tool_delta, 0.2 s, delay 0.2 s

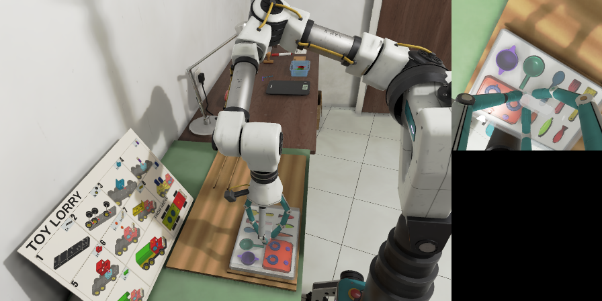R 44 643 510, 0 100 0, 25 0 97, 19, tips 0 -14 198, 15 8 199, -15 8 199. Camera 699, -5 58 81, 100 9 0

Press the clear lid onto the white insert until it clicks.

R500500502500500500499t500499500i501500500m499500500
